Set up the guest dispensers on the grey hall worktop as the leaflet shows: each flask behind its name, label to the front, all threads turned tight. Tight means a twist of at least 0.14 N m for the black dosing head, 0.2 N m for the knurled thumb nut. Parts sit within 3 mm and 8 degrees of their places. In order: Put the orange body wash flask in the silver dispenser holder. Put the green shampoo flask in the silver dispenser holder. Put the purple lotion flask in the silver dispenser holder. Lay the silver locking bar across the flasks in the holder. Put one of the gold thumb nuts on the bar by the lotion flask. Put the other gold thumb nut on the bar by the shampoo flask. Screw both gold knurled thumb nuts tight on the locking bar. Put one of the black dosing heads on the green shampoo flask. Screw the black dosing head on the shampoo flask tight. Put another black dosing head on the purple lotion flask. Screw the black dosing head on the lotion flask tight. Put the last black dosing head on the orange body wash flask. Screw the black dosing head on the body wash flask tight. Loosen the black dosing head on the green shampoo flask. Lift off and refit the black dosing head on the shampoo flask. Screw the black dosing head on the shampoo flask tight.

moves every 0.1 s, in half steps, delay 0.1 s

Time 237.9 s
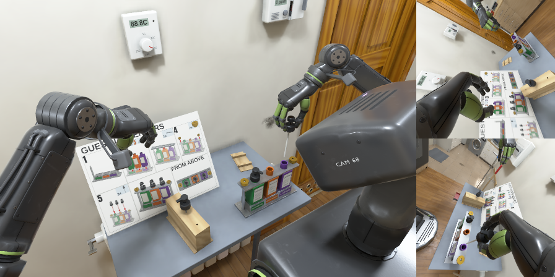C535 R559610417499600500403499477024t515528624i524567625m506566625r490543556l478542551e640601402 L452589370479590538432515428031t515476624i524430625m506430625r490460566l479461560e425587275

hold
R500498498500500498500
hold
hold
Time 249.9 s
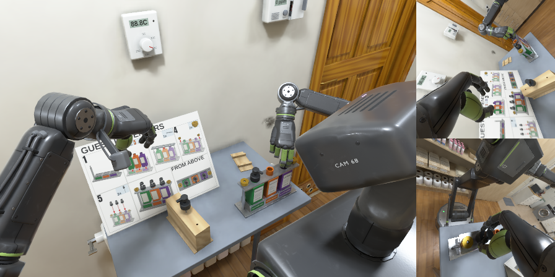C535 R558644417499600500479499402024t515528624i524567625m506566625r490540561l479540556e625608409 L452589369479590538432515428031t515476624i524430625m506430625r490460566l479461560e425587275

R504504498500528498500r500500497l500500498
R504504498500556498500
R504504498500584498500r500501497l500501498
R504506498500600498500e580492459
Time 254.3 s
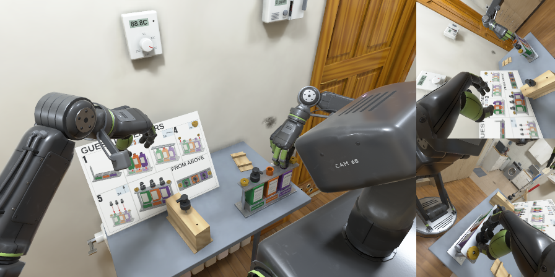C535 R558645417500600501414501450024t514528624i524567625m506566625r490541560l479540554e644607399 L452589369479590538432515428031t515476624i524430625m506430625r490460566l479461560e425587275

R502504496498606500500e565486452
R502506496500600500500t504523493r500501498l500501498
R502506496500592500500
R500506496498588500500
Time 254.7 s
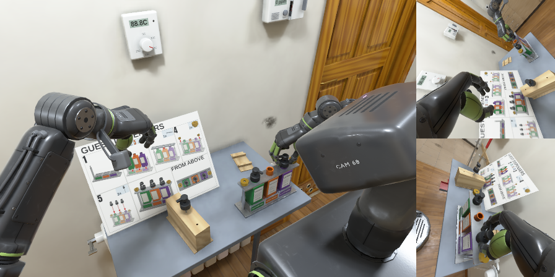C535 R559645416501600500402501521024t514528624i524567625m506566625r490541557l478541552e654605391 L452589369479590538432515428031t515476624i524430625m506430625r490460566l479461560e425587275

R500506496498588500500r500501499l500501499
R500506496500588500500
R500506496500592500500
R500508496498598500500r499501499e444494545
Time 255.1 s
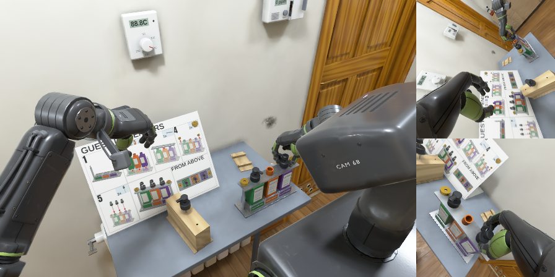C535 R558645416500600500437500577024t514528624i524567625m506566625r490542557l478542551e650604394 L452589370479590538432515428031t515476624i524430625m506430625r490460566l479461560e425587275

R500508496498602500500e416492558
R500508498500602498500t503518495i499492498m500492497e400496563
R500506498500582498500t501507498i500497499m500497499r501500500e411500548
R500506498500554498500t500499500i500501500m500501500e439490528
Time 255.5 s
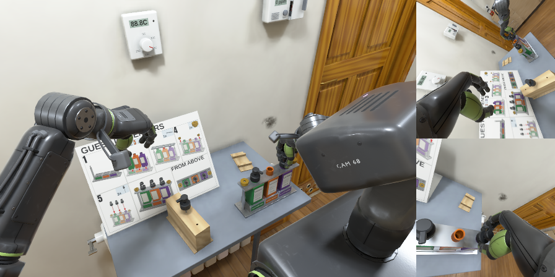C535 R558645416500600500502500600024t514527624i524566625m506566624r490543556l478542551e633603406 L452589370479590538432515428031t515476624i524430625m506430625r490460566l479461560e425587275

R500506498500530500500t501497500i500504500m500503500
Rt501496500i500506500m500505500
Rt501492500i500508500m500508500r499499502l501498502
Ri500505501m500507501r500498506l500499503
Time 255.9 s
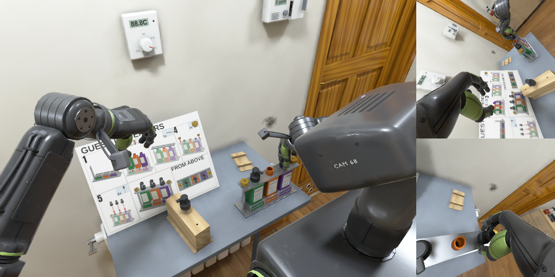C535 R558646416500600500515500599036t514522624i524573625m506572624r490542557l478542551e629602408 L452589370479590538432515428031t515476624i524430625m506430625r490460566l479461560e425587275

Rm500504501r500498506l500499504
R502496498500498500500r500499502l500499503
R502492498500484500500t500500501r500500502l501498504
R502488498500466500500r500500502
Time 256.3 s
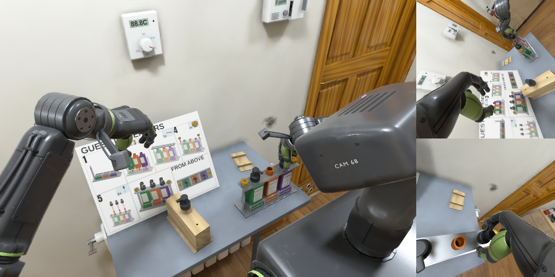C535 R558645416500600500510500600043t515518624i524575626m506576625r490540562l478540556e630602407 L452589370479590538432515428031t515476624i524430625m506430625r490460566l479461560e425587275

R502488498500436502500r500499503l501499503
R502488496500410502500r500500502
R504490496502400502500r500500502
R504494498502400502500
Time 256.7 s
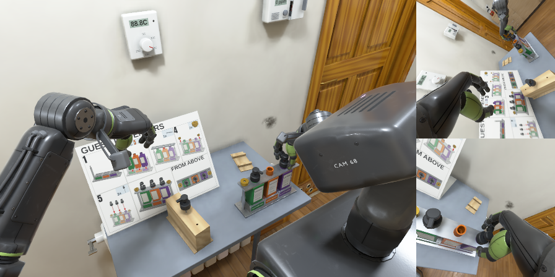C535 R558643416501600499452501588043t515518625i524575626m506576625r490540565l479539559e646603397 L452589369479590538432515428031t515476624i524430625m506430625r490460566l479461560e425587275

R504496500502406504500l500500501e555500453 Le500500502
R502498502500412504500
R500498502500414502500
R500498500502414502500
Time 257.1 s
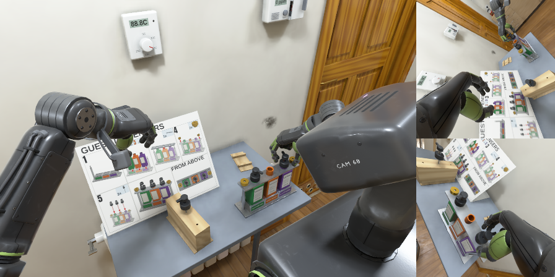C535 R559644416501600500407501537043t515518625i524575626m506576625r490540566l479539560e654604391 L452589370479590538432515428031t515476624i524430625m506430625r490460566l479461560e425587275

R502496500502412504500
R502498500500406502500
R500498500500400500500
R500498500502396500500e437502550
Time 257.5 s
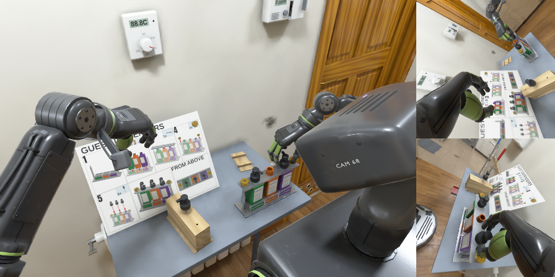C535 R559643416500600500405500468042t517519625i524575626m506576625r490540566l479539560e647605397 L452589369479590538432515428031t515476624i524430625m506430625r490460566l479461560e425587275

R500498500502396502500t498506500i500493500m500494500
R500500500502394500500t500511500i500489500m500488500
R500506498502398500500t500506500i500493500m500489500
R500510498500422500500t499505500i500498500m500495500e435500530
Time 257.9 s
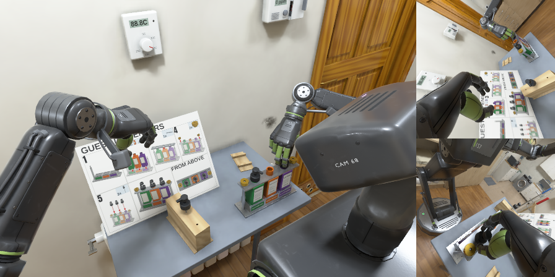C535 R558644417499600500456500410027t515526625i524569626m506567626r490540566l479539560e631606407 L452589370479590538432514428031t515476624i524430625m506430625r490460566l479461560e425587275

R504512498500452498500t500505499i499495499m500499499
R506510499502492496500t501516495i499490497m500496497r500501498l500501498
R506506499502528498500t502525491i498486495m500491496r500500497l501500497
R506504499500562498500t503526491i498486496m500490497l501500497
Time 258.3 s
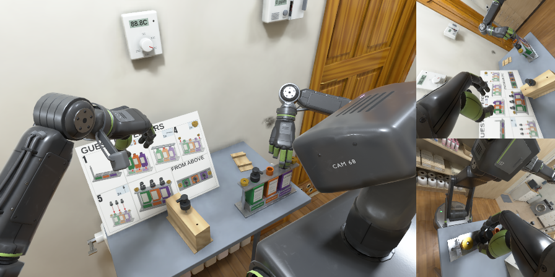C535 R558645417499600500465500406024t514527624i524566625m506566624r490541564l479539558e628606408 L452589370479590538432515428031t515476624i524430625m506430625r490460566l479461560e425587275

R506504499500586498500r500500497l501500497
R504504496500596498500r500500497
R504506496500598498500t506524492i498486496m500489496l500500498e575492455
R504506496498598500500r499500497l500500498
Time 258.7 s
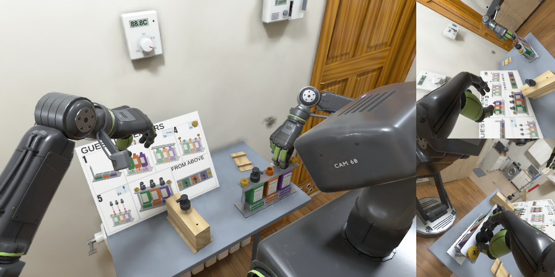C535 R558645417500600500414500448023t513528624i524566625m506566625r491540561l479539555e643606400 L452589370479590538432515428031t515476624i524430625m506430625r490460566l479461560e425587275

R504506496498598500500
R503506494500594500500t507525491r500501497l500501498
R503506494500590500500
R501506494498590500500
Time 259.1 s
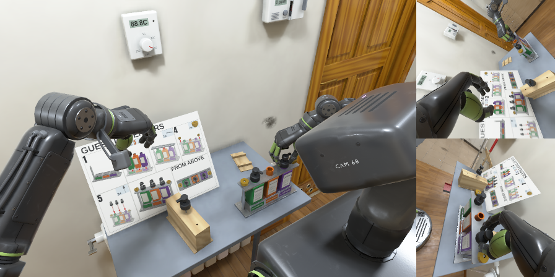C535 R559645417500600500401500516023t513528624i525566625m507566624r490541558l479540552e654605391 L452589370479590538432515428031t515476624i524430625m506430625r490460566l479461560e425587275

R501506492498588498500i497486496r499501499l500501499
R499506492500576498500
R499506494500558500500
R499506494500536500500t507525492m499490497r500501499l500501499
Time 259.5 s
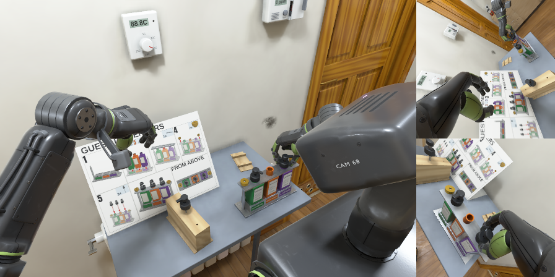C535 R559645417500600500425500566023t513528624i524566625m507565624r490541557l478541552e653604392 L452589370479590538432515428031t515476624i524430625m506430625r490460566l479461560e425587275

R499506494500516500500
hold
hold
R499506494498516500500t508528489i497485495r500501500e491494505
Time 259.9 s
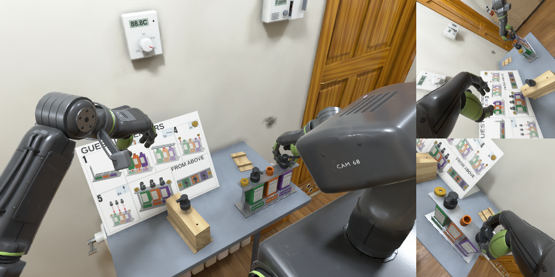C535 R559645417500600500429499571023t514527624i524566625m506565624r490542556l478542551e652604393 L452589370479590538432514428031t515476624i524430625m506430625r490460566l479461560e425587275

R501506494498534500500t508530488i497484495m500489496
R499506494500540498500t507531488i497483495
R499506494500540498500
R499506494498540500500
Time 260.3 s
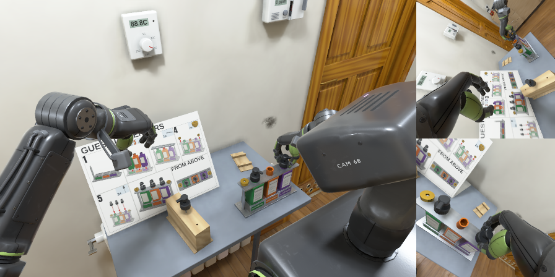C535 R559645417500600501451500587023t516528624i523567626m506565624r490543556l478542551e648603396 L452589370479590538432515428031t515476624i524430625m506430625r490460566l479461560e425587275

R499506494498538500500
R498506496500524500500
hold
R498504496
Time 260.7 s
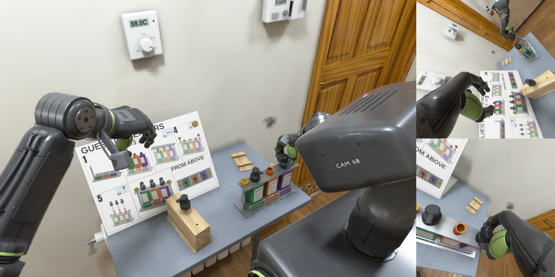C535 R559645416500600501467499594023t514528624i523566626m506565624r490543556l478542551e644603400 L452589370479590538432515428031t515476624i524430625m506430625r490460566l479461560e425587275

hold
R498506496498504500500
R498506496498518500500
R498506496498534500500e466492521
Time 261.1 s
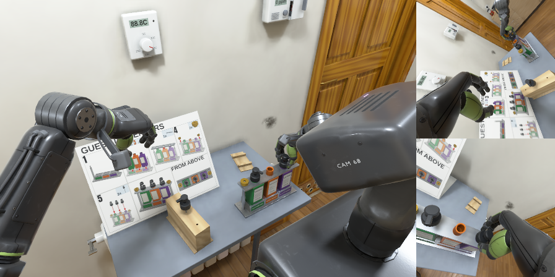C535 R559645416500600500472500596023t514528624i523566626m506565624r490543556l478542551e642603401 L452589370479590538432515428031t515476624i524430625m506430625r490460566l479461560e425587275

R498506496500548500500
R498506496500554500500
R498506498498552500500e443492527
R500506498498544500500e452484520
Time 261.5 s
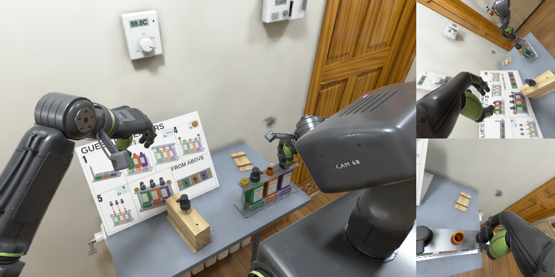C535 R558645416500600500508500600023t510528624i524566625m506566625r490543556l478542551e631601406 L452589370479590538432515428031t515476624i524430625m506430625r490460566l479461560e425587275

R500506498500528500500t513530488
R502506498
hold
Rt515531488m499487495
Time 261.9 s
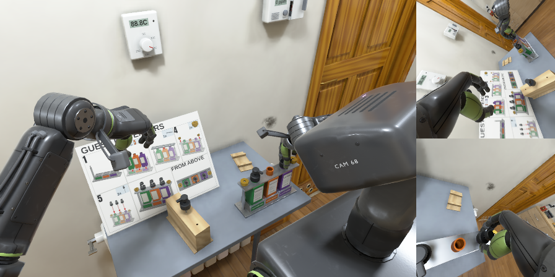C535 R558645416500600501519499598023t510528624i524565625m506566625r490543556l478542551e628600408 L452589369479590538432515428031t515476624i524430625m506430625r490460566l479461560e425587275

R502498500500500500500
hold
hold
hold
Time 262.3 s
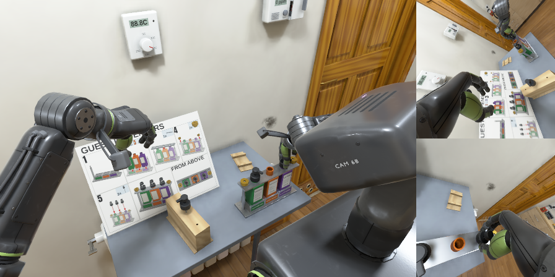C535 R558645416500600500518499598023t512528624i524565626m505566625r490543556l478542551e628599408 L452589370479590538432515428031t515476624i524430625m506430625r490460566l479461560e425587275

R502498498500500500500
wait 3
Rt513530488m500489496
R502502498t507515496i499492498m500494498
R502504498500498502500t500499500i500501500m500501500e502490496
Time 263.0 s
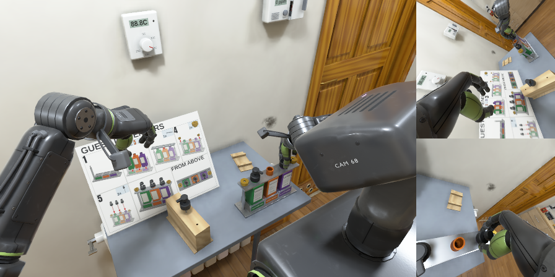C535 R558645416500600501518499598023t513528624i524566626m505566625r490543556l478542551e628599408 L452589370479590538432515428031t515476624i524430625m506430625r490460566l479461560e425587275

R502496498498486500500t500498500i500502500m500502500e517480492
R502488498498468500500t500496500i499504500m500504500
R502488498500442502500t501490500i499510500m500510500r500499502l500499502
R502492496500420502500t502491500m501511500r500497504l500499503
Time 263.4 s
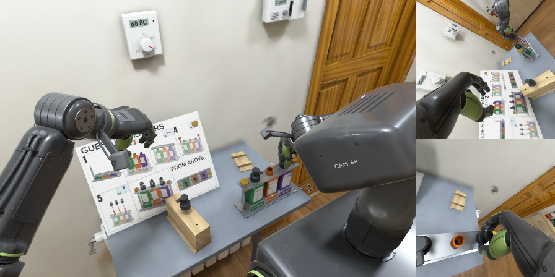C535 R558644416500600500500500600031t513524624i524570626m505570625r490543556l478542551e636598404 L452589370479590538432515428031t515476624i524430625m506430625r490460566l479461560e425587275

R504496496500412502500t502495500i500505499m501505500r500498506l501498506
R504498498502410502500t502507500i500493499m501496500r500499508l501498507
R502498500502408502500t501507500i500495500m500496500
R502498500502412502500i500496500m500496500
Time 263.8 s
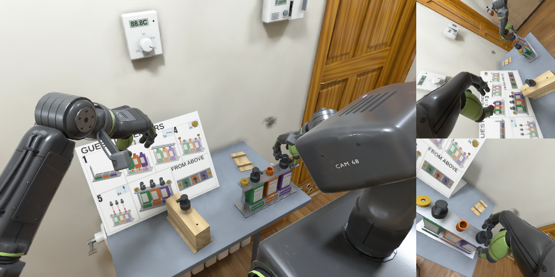C535 R559644416501600500438501579038t515521624i524572625m506575625r490540564l479539558e651601393 L452589369479590538432515428031t515476624i524430625m506430625r490460566l479461560e425587275

R500504502502430504500t500503500i500496500m500496500
R500512502500452504500t500503500i500495500m500496500
R502510498500474502500i500496500m500496500
R502502498500494500500t500503500i500501500m500496500
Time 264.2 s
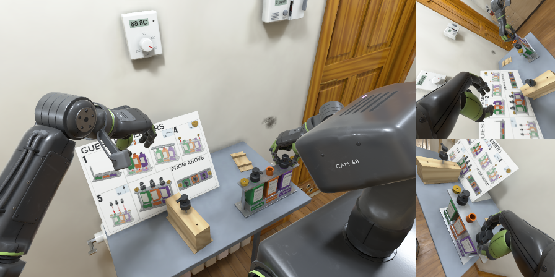C535 R559646417500600500409500542029t515525624i524568625m506570625r490540566l479539560e655603390 L452589370479590538432515428031t515476624i524430625m506430625r490460566l479461560e425587275

R502500496500516500500t500498500i500501500m500496500
R500500496500534500500t500499500i500499500m500501500
R500500498500544500500t501511497i499493498m500495498r500500499l500500499
R500500498500548500500t502523493i499487497m500489496r500500497l501500497
